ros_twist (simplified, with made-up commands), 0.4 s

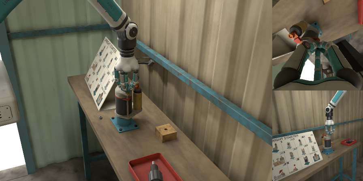R 620 157 213, 0 0 -100, -100 -4 0, 8, tips 0 -10 147, 10 -3 146, 7 10 147, -8 12 147, -12 -4 147. Camera 132 -825 757, 42 78 -45, 88 -47 0

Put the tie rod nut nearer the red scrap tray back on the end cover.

twist: {linear: {x: 0.000, y: -0.001, z: -0.012}, angular: {x: 0.00, y: 0.00, z: 0.00}}
gripper: {position: 0.000}
thumb: {thumb_x: 0.000, thumb_y: 0.000, thumb_z: 0.000}
index: {index_x: 0.000, index_y: 0.000, index_z: 0.000}
middle: {middle_x: 0.000, middle_y: 0.000, middle_z: 0.000}
ring: {ring_x: 0.000, ring_y: 0.000, ring_z: 0.000}
little: {little_x: 0.000, little_y: 0.000, little_z: 0.000}
